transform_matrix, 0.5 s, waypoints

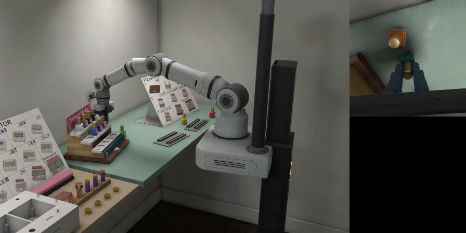R 770 -185 56, 0 0 -100, -29 -96 0, 17. Camera -242 1734 807, 29 -90 -31, -95 -31 1
matrix: 0.958 -0.286 -0.002 0.770 -0.286 -0.958 -0.002 -0.185 -0.002 0.002 -1.000 0.056; gripper: 0.017

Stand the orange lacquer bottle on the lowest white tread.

matrix: 0.980 -0.197 -0.001 0.743 -0.197 -0.980 0.005 -0.144 -0.002 -0.005 -1.000 0.174; gripper: 0.011
